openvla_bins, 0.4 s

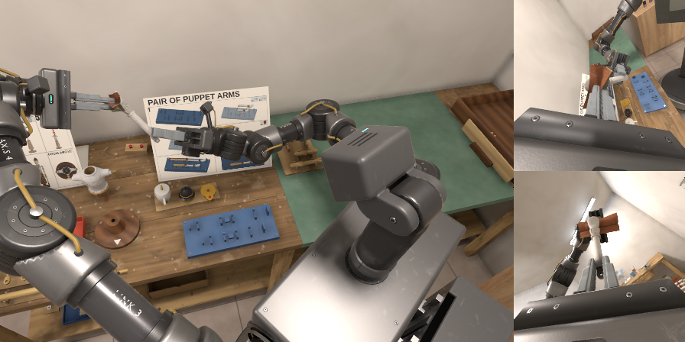R -231 -88 797, -78 -8 -62, -60 -14 79, 14. L -313 -141 734, 79 -4 61, -5 99 13, 2. Base. Camera 1047, 5 -60 -80

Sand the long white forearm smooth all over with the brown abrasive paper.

128 128 128 128 128 128 0 127 127 130 127 128 128 12 128 128 128
